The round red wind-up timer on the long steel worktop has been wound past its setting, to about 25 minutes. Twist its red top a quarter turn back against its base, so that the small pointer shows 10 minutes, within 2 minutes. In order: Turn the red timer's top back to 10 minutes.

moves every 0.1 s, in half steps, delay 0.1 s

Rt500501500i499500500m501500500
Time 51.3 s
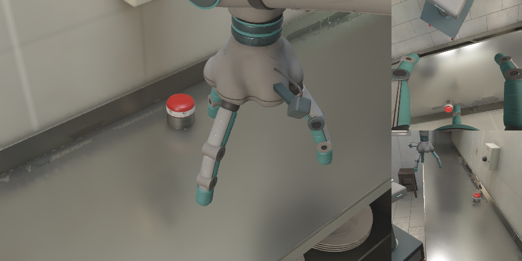C539 R519626392500600500401500511184t500394679i591553679m409553679e589541313

R496500510502502500500t500512500i490494500m510494500
R492500523504504499500
R486500544507510497500t500511499i491495499m509495499
R481502566511514498500t500507499i491495499m509495499
R476504581515516496500t500506500i490495500m509495500
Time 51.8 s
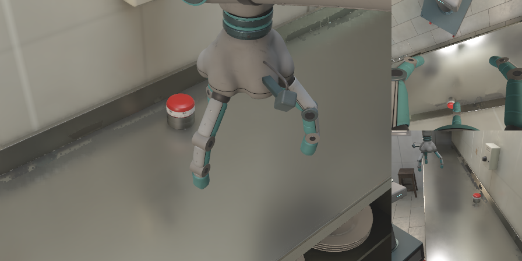C539 R515626402502600505402501518162t500409679i579545679m421545679e583541318

R473506589517518497500t500505500i490494500m510494500
R472510593518518499500t500506500i489494500m511494500
R472512593518518499500t500507500i490494500m510494500
R472514591520518499500t500508500i490494500m510494500
R472518591520518499500t500508500i490494500m510494500
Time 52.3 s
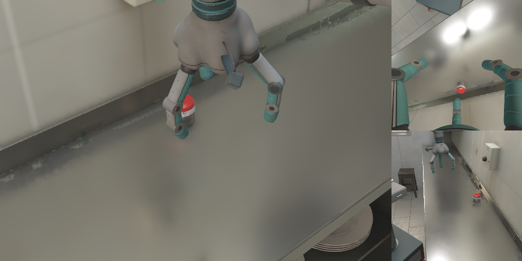C539 R508629428506598520406499535131t500419679i563537679m437537679e570545330

R471522588520518499500t500509500i490494500m510494500
R471528588520518501500t500509500i496497500m504497500
R473530589520518501500t500509500i496497500m504497500
R475534587520518501500t500509500i497498500m503498500
R473540585522516504500t500505500i499500500m501500500
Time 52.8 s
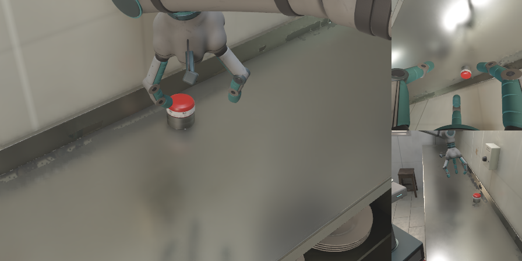C539 R500637453511593534414492550108t500433679i554531679m446531679e556553344

R474546581522516504500t500507500i489494499m511494499
R475554577522516504500i499499500m502499500
R477560575521516506500t500507499i492495499m508495499
R480562568521516506500t500502500i504502500m496502500
R482562560519514505500
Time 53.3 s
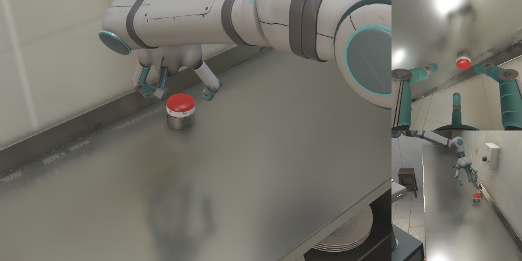C539 R494652475515586548424479561092t500442678i547527678m453527678e546565357

R484556544515510505500
R489542529514506502500
R493522517510504502500
hold
hold
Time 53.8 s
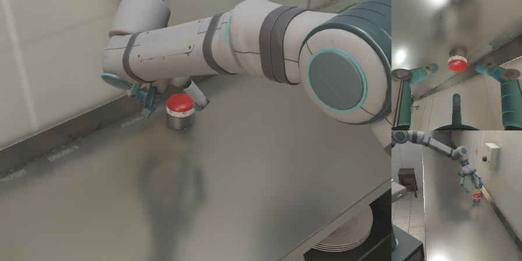C539 R491661482517582555428472564099t500441679i552529678m448530678e542571361

hold
R502502500t500501500i499500500m501500500
R503506509500498502500t500503500i496498500m504498500
R505514519t500512498i485492497m515492497
R507524530t500503500i496498500m504498500
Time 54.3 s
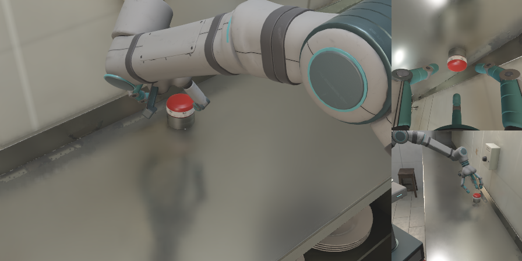C539 R492663484515582555428471563090t500445678i547527678m453527678e542572362

R510534534t500513498i485491497m515491497
R509534530t500497501i505503502m495503502
R506532523
R505524517
R504514511
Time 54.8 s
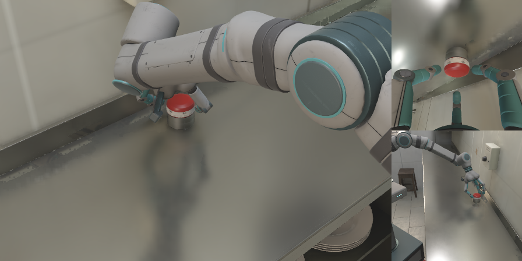C539 R494672492516582555428471563087t500446679i546527679m454527679e540579368

R501504504
hold
R500500500
hold
Rt500506500i495497500m505497500
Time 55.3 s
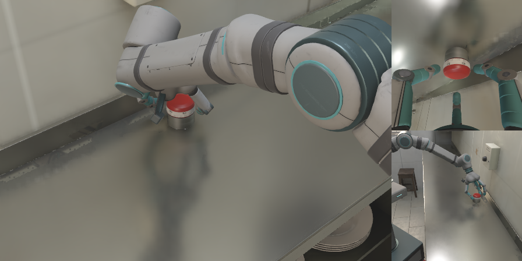C539 R494672493515582555428471563089t500446679i547527679m453527679e540580369

Rt500512500i489494500m511494500
Rt500512500
Rt500501500i498499500m502499500
R500500500t500506498i491495497m508495497
Rt500515494i480487491m518489492
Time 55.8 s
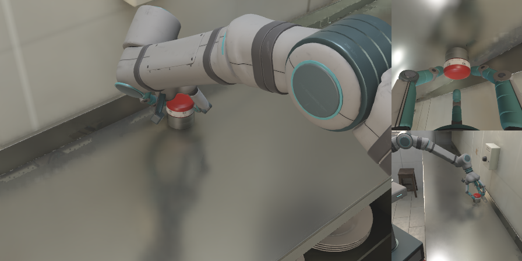C539 R494672493515582555428471563070t500455679i539523679m462522679e540580369

Rt500525491i470482485m529483486
Rt500523491i474481486m522487489
Rt500525491i476477488m514492494
Rt500522492i485474490m501499501
Rt500519494i489475493m496503504
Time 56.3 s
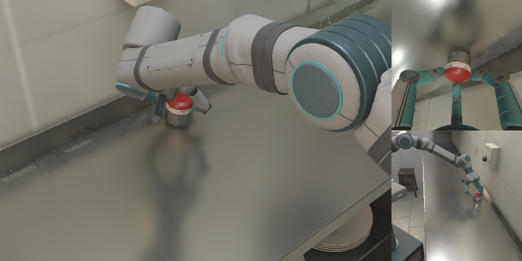C539 R494673493515582555428471563043t500459678i528528677m488507668e540580369

Rt500515495i493476494m492504505
Rt500513496i497478496m490506505
Rt500511497i498482497m490505505
Rt500510497i496485496m492505503
Ri493487496
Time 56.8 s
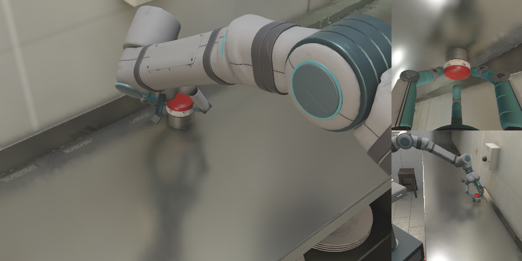C539 R494672493515582555428471563056t500457679i538522679m476514674e540580369

R500498498i491487496m498501501
Rt500513496i488485494m502499499
R500498500t500514495i486484493m504497498
hold
Rt500514496
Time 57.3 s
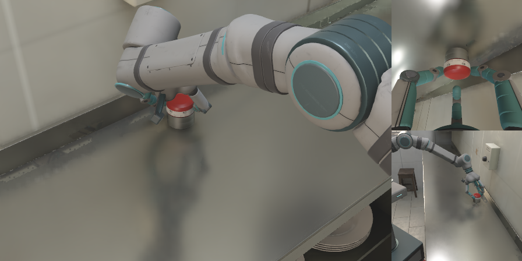C539 R494672492515582555428471563055t500457679i538522679m477513673e540580369

R500504500i486484494m501500500
R500514500
R500518498500498500500
R502518498500492500500t500512496i488485494m499501500
R502518500500484500500i490485495m498501501
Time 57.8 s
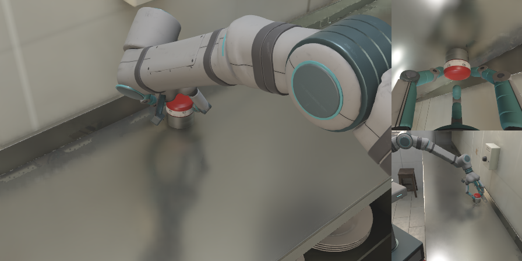C539 R494673493514582556426471561054t500458678i536524679m478513673e540579368

R500516500498476500500t500510497i491484495
R500516500498468500500t500511497i490484495
R500516500500464500500t500512496i489482494m501499499
R502516500500464500500t500513496m502499499
R502516500500464502500
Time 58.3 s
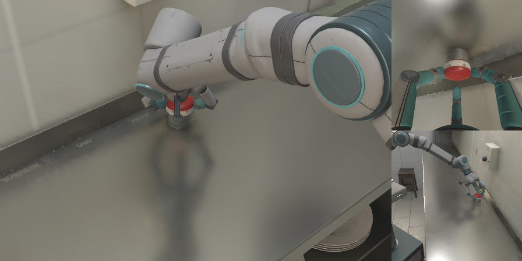C539 R493673493497582557411472537054t500458678i536524678m477513674e546574367

R500516500500464502500i488481494
R500516500500464500500
R500516500500464500500
R502516500500464500500
R502516500498464500500
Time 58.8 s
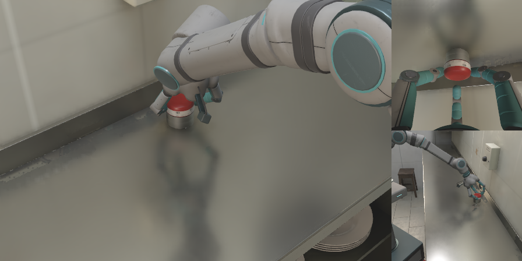C539 R491673493478582553404471504054t500458678i536524678m478513673e550570367

R502516498498466500500
R502516498498466500500i489481494
R502516498498464500500
R500516498498462500500
R500516498498462500500
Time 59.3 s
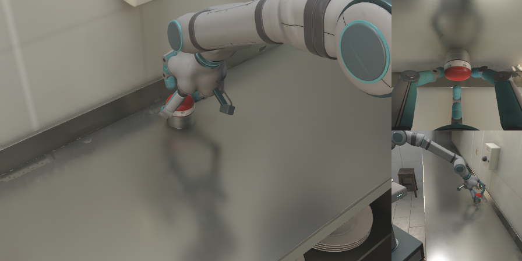C539 R491673493463582544407471476053t500459678i536525678m478513673e552571370

R500516498500462500500t500511497i491480495m499500501
R500516498500462500500
R500514498498462500500
R500514498498464502500i491481495
R500516498498464502500t500510497i492481495m499501500
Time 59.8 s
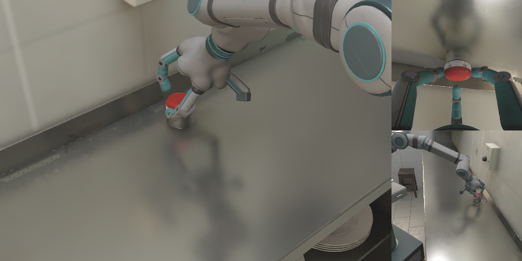C539 R490673492449582527423471443054t500459678i536525679m477513674e556576378

R500516498498464500500i492482495
R500514498500470500500t500509497
R500514498500478502500
R500512498498486500500t500510497i491481495
R500506498498492500500t500511497i490480494m501499499
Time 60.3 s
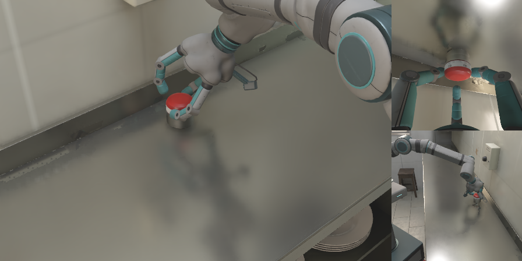C539 R490673491445582515438471427055t500459678i536525678m476514674e556582383

R500504498m502499499
hold
R500504500
hold
hold
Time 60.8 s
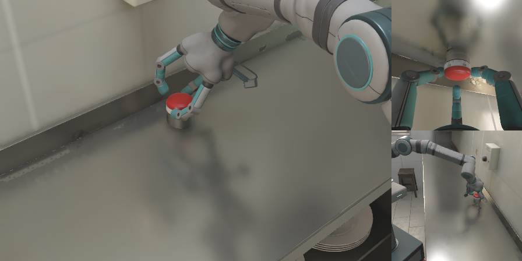C539 R489673491444582513440471425054t500459678i537524679m478513673e556583384

Rt500507498i492491497m499500500
Rt500501500i499498500m499500500
Rt500498500i501501500m498501500
Rt500496500i503501500m497502500
R500504498t500492500i507502500m489507502
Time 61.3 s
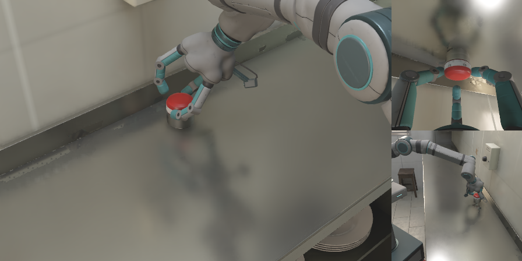C539 R490673491444582513440471425058t500456678i538526679m476514673e556583384

Rt500481500i517506500m478513504
Rt500487500i513505500m478513504
Ri507502500m483510503
Rm491505502
hold
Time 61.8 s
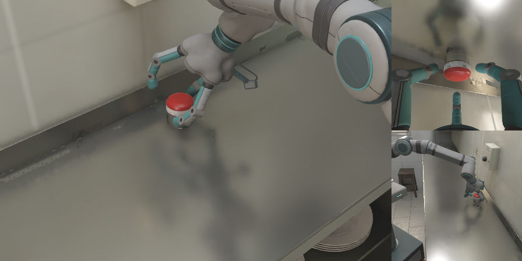C539 R490673491444582513440471426097t500441679i551530679m452528678e556583384

R502494500
R508482499m499501500
R517466497
R530450491
R540440489
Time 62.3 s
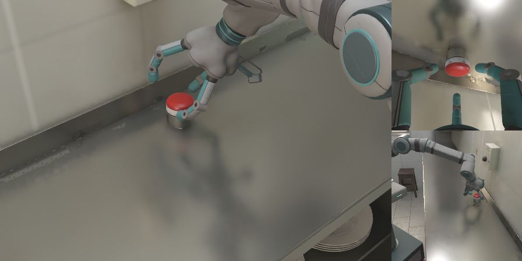C539 R493667490444582513440471426098t500441679i551530679m450529679e559579382

R544434489500500500500
R540440489
R534452492
R521468495
R509486497
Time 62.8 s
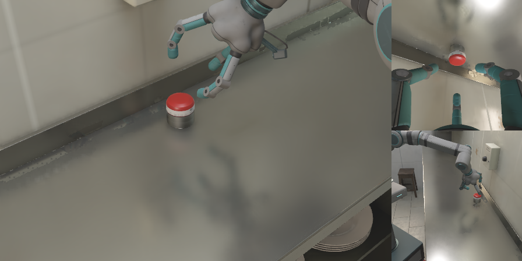C539 R503652488444582513440471426098t500441679i551530679m450529679e564570377

R502496500
hold
hold
hold
hold
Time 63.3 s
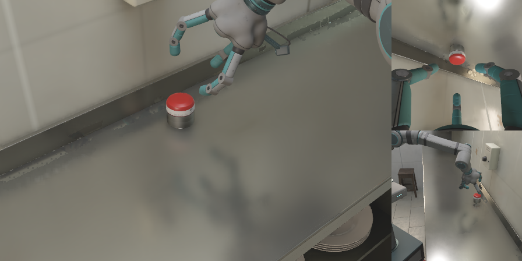C539 R504652488444582513440471426098t500441679i551530679m450529679e565570377

hold
hold
hold
hold
hold
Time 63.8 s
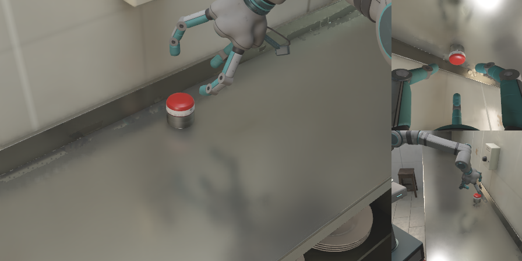C539 R503652488444582513440471426098t500441679i551530679m450529679e565570377

hold
hold
hold
hold
hold
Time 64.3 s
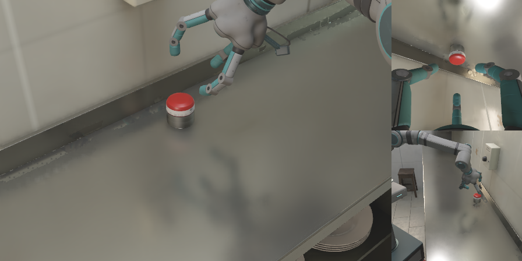C539 R503652488444582513440471426098t500441679i551530679m450529679e565570377

done
